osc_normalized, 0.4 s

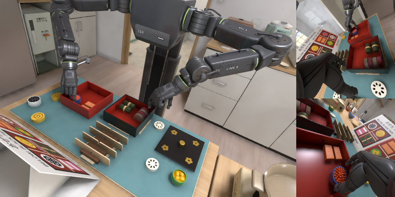R 500 -147 783, 0 0 -100, 70 72 0, 37, tips 13 5 105, 12 73 106, 5 37 62, -9 34 55, -18 34 49. L 418 225 871, 0 0 -100, -62 79 0, 43, tips 13 -1 104, 13 -77 106, 5 -37 62, -9 -33 55, -18 -33 50. Base. Camera 927 381 1281, -75 -31 -59, -48 86 17

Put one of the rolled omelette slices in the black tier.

[0.371, -0.082, 0.122, -0.112, -0.115, -0.002, 0.08, 0.000, 0.000, 0.000, 0.000, 0.000, 0.000, 0.000, 0.000, 0.000, 0.000, 0.000, 0.000, 0.000, 0.000, 0.000, 0.000, 0.000, 0.000, 0.000, 0.000, 0.000, -0.06, 0.000, 0.000, 0.000, 0.000, 0.000, 0.000, 0.000, 0.000, 0.000, 0.000, 0.000, 0.000, 0.000, 0.000, 0.000, 0.000, 0.000, 0.000]
